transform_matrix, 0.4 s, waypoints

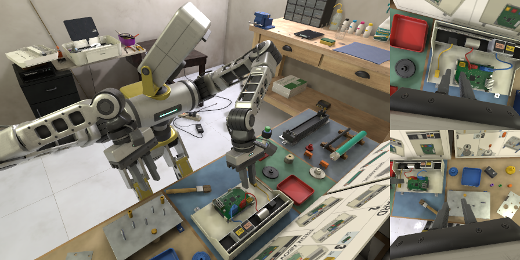R 371 -221 1038, 45 11 -88, 24 -97 0, 30. L 467 59 920, 33 -1 -94, -4 -100 0, 21. Base. Camera 741 -373 1503, -61 49 -62, 61 79 1
right matrix: 0.858 0.240 0.454 0.371 0.211 -0.971 0.114 -0.221 0.468 -0.002 -0.884 1.038; gripper: 0.030
left matrix: 0.941 -0.041 0.335 0.467 -0.040 -0.999 -0.010 0.059 0.335 -0.004 -0.942 0.920; gripper: 0.021
base: 0.000 0.000 0.000

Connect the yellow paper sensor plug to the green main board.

left matrix: 0.990 -0.065 -0.122 0.474 -0.064 -0.998 0.011 0.088 -0.123 -0.003 -0.992 0.913
